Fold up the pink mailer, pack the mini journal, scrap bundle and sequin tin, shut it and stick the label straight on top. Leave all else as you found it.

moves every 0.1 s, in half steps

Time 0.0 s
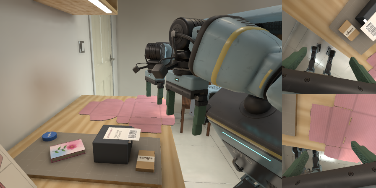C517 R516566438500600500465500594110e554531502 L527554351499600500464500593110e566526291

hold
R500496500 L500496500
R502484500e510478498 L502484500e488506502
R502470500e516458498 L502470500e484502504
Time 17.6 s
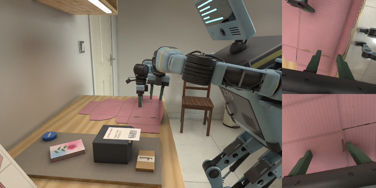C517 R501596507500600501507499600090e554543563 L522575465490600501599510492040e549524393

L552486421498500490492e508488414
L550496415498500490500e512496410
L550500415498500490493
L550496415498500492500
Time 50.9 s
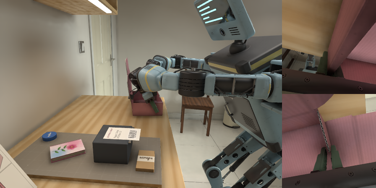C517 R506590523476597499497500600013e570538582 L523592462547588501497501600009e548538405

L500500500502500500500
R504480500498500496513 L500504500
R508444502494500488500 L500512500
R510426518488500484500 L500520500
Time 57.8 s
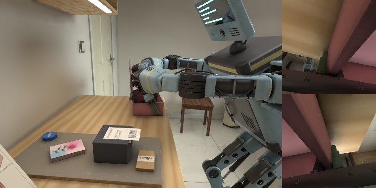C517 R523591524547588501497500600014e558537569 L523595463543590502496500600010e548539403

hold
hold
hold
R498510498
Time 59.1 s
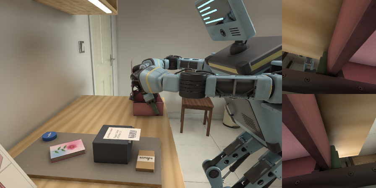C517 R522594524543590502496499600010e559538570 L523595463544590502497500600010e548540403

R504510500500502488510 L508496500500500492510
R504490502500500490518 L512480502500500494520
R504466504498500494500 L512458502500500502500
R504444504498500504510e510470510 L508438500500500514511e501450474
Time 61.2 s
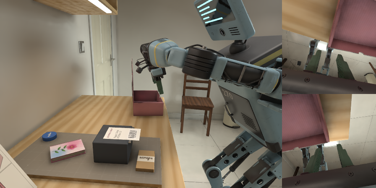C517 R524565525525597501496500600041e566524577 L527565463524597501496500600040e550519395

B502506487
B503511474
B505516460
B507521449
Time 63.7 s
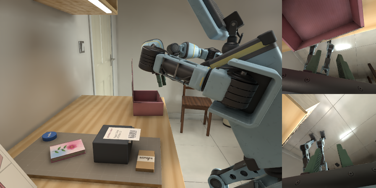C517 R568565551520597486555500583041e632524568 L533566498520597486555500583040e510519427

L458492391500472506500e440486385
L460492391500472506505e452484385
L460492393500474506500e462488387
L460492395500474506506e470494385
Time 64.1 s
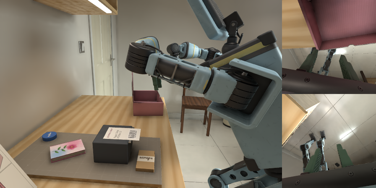C517 R568565551520597486555500583041e632525568 L524564473518598491536502593056e499516403

L460494393500472506500e480494386
L458494393498474506505e488496382
L456492393498474506500
L454496397498474506506
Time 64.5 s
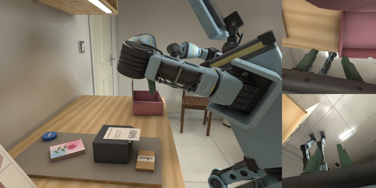C517 R568565551520597486555500583041e632524568 L515562450515599495516503599067e496515378

L446500401500474506500
L438502405500476506504
L430506413498478506500e520514410
L422510420498478506504
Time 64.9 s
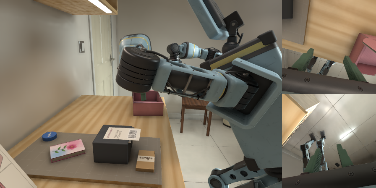C517 R568565551520597486555500583041e632524568 L502563430511599497498503600077e499519356

L417512426500480504500
L413516428500480504504
L413516428500480506500
L413516430500480506504
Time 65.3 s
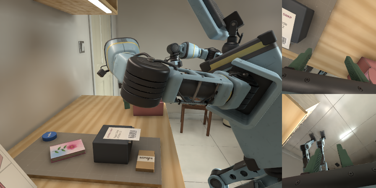C517 R568565551520597486555500583041e632524568 L484566414508600499483503598085e503524343

L413516432500482504500e515510470
L413516430498482504505e512508476
L413514430500480506500e510508480
L413516430500480506504e506506488
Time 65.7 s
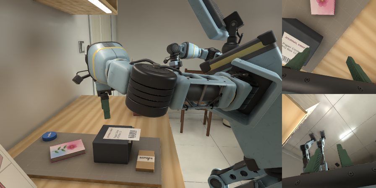C517 R568565551520597486555500583041e632524568 L468569401506600499471502596094e506527337

L413516430500480506500
L413516432500480506505
L413518432500480506500
L417526436500482506500
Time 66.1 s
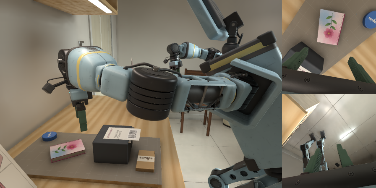C517 R568565551520597486555500583041e632525568 L449572386502600500457501590103e506528337

L441550457500488504500
L466566477500494502500
L486548492
hold
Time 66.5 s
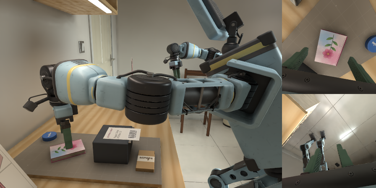C517 R568565551520597486555500583041e632525568 L438583377501600500450500586103e504532339

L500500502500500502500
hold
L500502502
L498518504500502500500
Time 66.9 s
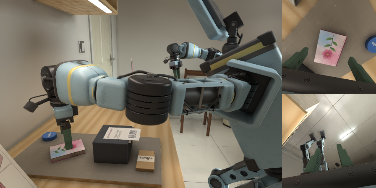C517 R568565551520597486555500583041e632525568 L438584377500600500450500586103e505532339

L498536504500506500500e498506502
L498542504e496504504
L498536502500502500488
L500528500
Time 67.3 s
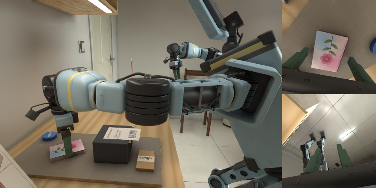C517 R568565551520597486555500583041e632524568 L438591378500600500452500588102e504533339

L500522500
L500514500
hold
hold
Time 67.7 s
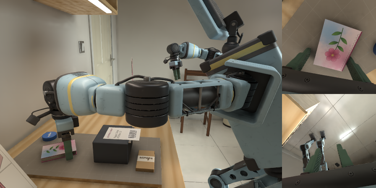C517 R568565551520597486555500583041e632524568 L437595378500600500452500588092e504534339

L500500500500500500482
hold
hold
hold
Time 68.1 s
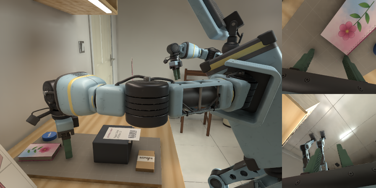C517 R568565551520597486555500583041e632524568 L437595378500600500452500588074e504534339

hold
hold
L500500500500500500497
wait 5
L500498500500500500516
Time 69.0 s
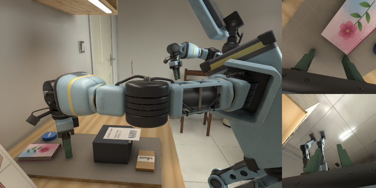C517 R568565551520597486555500583041e632524568 L437595378500600500452500588071e504534339

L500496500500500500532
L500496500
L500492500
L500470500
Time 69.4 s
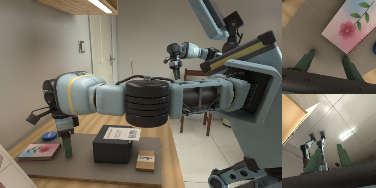C517 R568565551520597486555500583041e632524568 L437594378500600500452500588071e504534339

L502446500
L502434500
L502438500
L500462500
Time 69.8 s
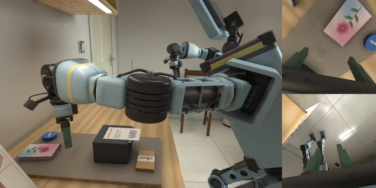C517 R568565551520597486555500583041e632524568 L438581378500600500452500588103e504531339

hold
L500500500
L500500500
L498500500500502500500
L484506498500514500500
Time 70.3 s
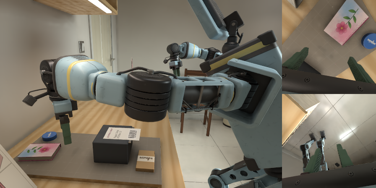C517 R568565551520597486555500583041e632524568 L438579378500600500452500588103e504530340

L468512495500524500500
L462514493500530500500
L462514493500530500500
L462514493500530500500
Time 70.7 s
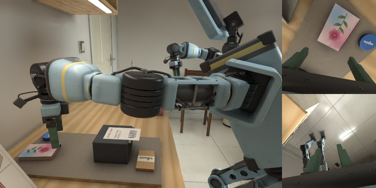C517 R568565551520597486555500583041e632524568 L430582376500600500471500596103e501531346

L462514495500530502500
L462514495502530502500
L464514495500528500500
L476508496500518500500
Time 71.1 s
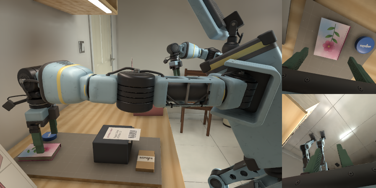C517 R568565551520597486555500583041e632524568 L423584375500600500490500600103e497533357

hold
hold
hold
L484512500
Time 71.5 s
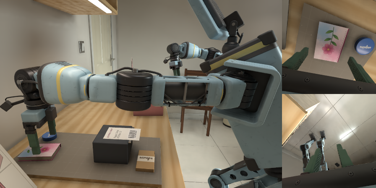C517 R568565551520597486555500583041e632524568 L421585375500600500495500600103e496533358

L470524499
L474534501
L486536502500500500488
L494530498
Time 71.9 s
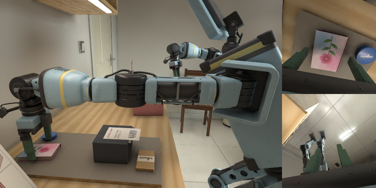C517 R568565551521597486555500583041e632524568 L416591374500600500495500600102e493537374

L498524498e502512508
hold
L500504500
hold
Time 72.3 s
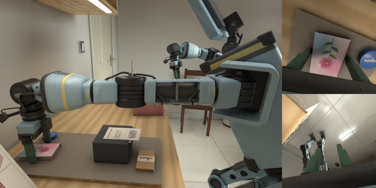C517 R568565551520597486555500583041e632525568 L416594374500600500495500600091e493538375

L500502502500500500483
hold
hold
hold
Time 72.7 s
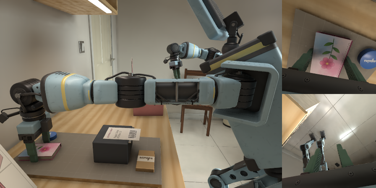C517 R568565551520597486555500583041e632525568 L416594374500600500495500600076e493538375

hold
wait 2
L500472500
L504446502
L512446506
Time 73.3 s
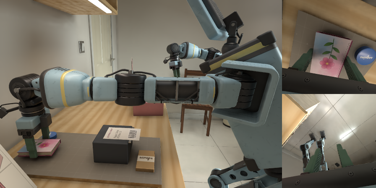C517 R568565551521597486555500583041e632525568 L416589375500600500496500600076e493535373

L522464508
L526474512
L528476513
L528476515500500500500
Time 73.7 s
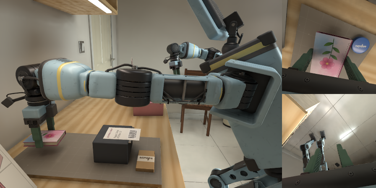C517 R568565551520597486555500583041e632525568 L421583377500600500495500600076e496531359

L542468521
L561458533
L577454539
L587458546500500500500
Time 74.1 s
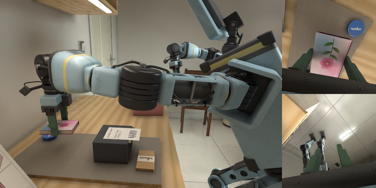C517 R568565551520597486555500583041e632525568 L433575384500600500495500600076e501528347

L593464550e523486456
L597474552
L599484552500500498500
L599494552
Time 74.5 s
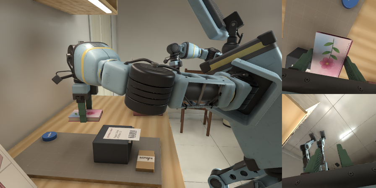C517 R568565551520597486555500583041e632525568 L451569393499600500495500600076e505526338

L597498554500502498500
L599500554
L599500556500500498500e500492502
L599500556e496484512
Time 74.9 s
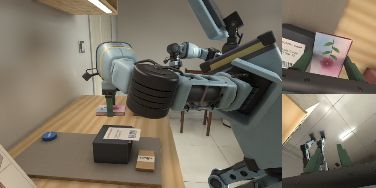C517 R568565551521597486555500583041e632525568 L472569405499600500496500600076e506526337

L599500556
L599500556
L599500556500500500500
L597500558
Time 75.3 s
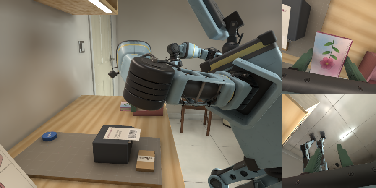C517 R568565551521597486555500583041e632525568 L496569418499600500495500600076e504523342

L591500564e477476562
L581502578e474466580
L562502591
L538500603500502498500
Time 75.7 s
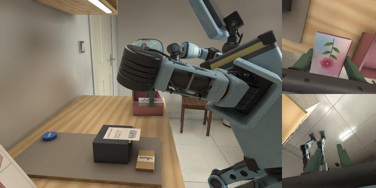C517 R568565551520597486555500583041e632524568 L513569434499600500495500600076e499517358

L514500610
L496502612
L486502612e498492606
L482502612e506492604
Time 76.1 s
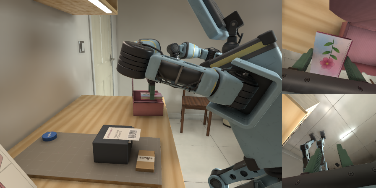C517 R568565551521597486555500583041e632524568 L514569457500600499496501600076e496515383

L480502612
L480502612
L484500590
L491500546
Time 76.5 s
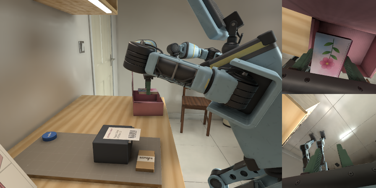C517 R568565551520597486555500583041e632525568 L510570478500600499496501600076e499515404

L496500512502500500500
hold
hold
hold
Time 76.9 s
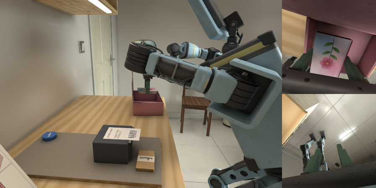C517 R568565551520597486555500583041e632525568 L509570481500600500496500600076e500516405

hold
L498498500
hold
hold
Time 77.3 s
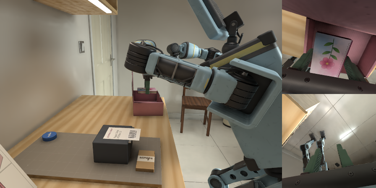C517 R568565551520597486555500583041e632525568 L509570481500600500496500600076e500516405

hold
L500530504
L498562506500502500500
L498582504e494534508
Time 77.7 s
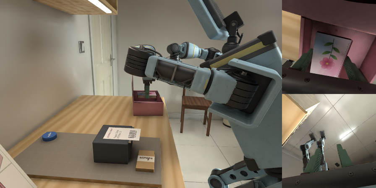C517 R568565551520597486555500583041e632525568 L509578482500600500497500600076e499519405

L498580502
L500574500
L500566500
L500548500
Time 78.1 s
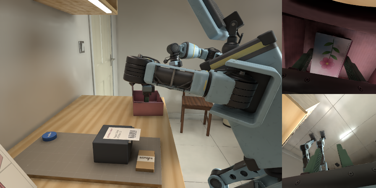C517 R568565551520597486555500583041e632525568 L509594482500600500497500600076e498527406

L500530500500500500513
L500514500
hold
hold
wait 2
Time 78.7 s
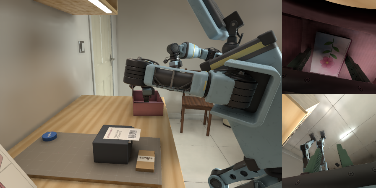C517 R568565551520597486555500583041e632525568 L509596482500600500497500600089e498529407

L500454500e502472496
L500410498e506450494
L500390494500502500500e506444486
L500402484500506500500e504452478
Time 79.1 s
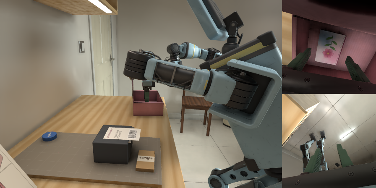C517 R568565551521597486555500583041e632525568 L509582481500600500498500600089e498521405

L497432454502518502500
L496470420502530504496
L494488402504534504500
L494494402504536504500
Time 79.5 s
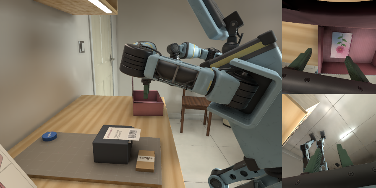C517 R568565551520597486555500583041e632525568 L508572467498600503516498599085e496517390

L494494402504536504500e496504394
L494494404504536504497e504502392
L494494402504536504500
L496496402502536502500
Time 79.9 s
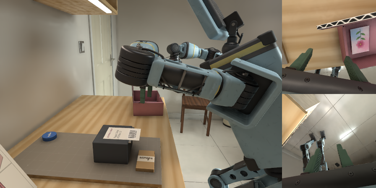C517 R568565551520597486555500583041e632525568 L508571449496600507539496592082e496519366

L496494404502536504500
L494492404504536504497
L494492402504536504500
L496494402504536504500
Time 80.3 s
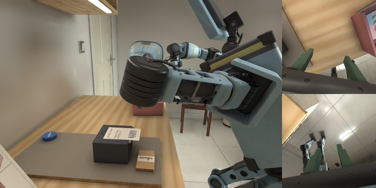C517 R568565551520597486555500583041e632525568 L506569425495599512565494576079e503525343

L498494402502536504500
L496494402502536504496
L496494404504536504500
L498494402504538502500
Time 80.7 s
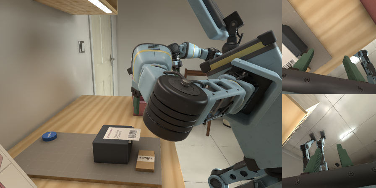C517 R568565551520597486555500583041e632525568 L506568404495599516583495556075e518532321

L498494402502538502500
L496494402502536504497
Re500498500 L496494404504536504500e583542450
L498492404504538504496
